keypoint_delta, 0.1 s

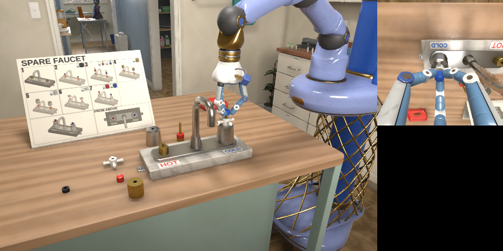R 110 309 790, 0 100 0, -99 0 14, 14, tips 0 -16 144, 11 7 144, -13 8 144. Base. Camera 1290, 0 41 91, 100 1 0

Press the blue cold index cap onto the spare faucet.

R500504500487501502513501498t500506497i489496495m509495495 B500500500
